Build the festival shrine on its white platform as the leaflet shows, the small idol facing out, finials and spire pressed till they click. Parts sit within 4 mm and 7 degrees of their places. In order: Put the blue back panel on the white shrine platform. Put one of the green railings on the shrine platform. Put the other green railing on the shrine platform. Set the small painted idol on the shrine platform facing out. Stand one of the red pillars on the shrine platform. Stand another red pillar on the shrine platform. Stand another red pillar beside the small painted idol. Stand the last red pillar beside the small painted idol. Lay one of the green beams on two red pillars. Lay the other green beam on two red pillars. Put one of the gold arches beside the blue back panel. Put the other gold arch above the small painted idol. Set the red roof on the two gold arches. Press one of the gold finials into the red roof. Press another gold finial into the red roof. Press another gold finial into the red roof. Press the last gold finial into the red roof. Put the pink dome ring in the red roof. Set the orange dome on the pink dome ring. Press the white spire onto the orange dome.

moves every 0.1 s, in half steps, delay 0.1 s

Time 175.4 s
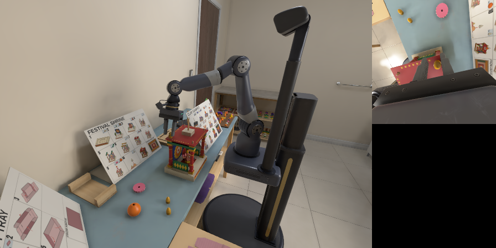C523 R480599445491598480409500541032e563515479

R489552420508500498500
R498552419507500497500
R510552416506500499500
R517550419506500499500
R520548418507500497500
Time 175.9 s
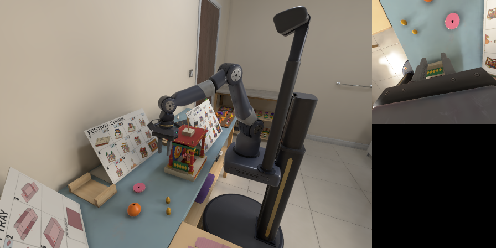C523 R478613423494599487409500541035e552524465

R520548418507500497500
R522550419507500497500
R522550419507500497500
R520548418506500499500
R521548421506500499500
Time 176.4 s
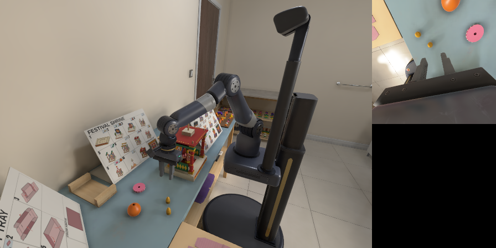C523 R483628400497600494409500541035e547534449

R519556427507500497500
R515560441505500496500
R510556469504500498500
R504546490
R500528500
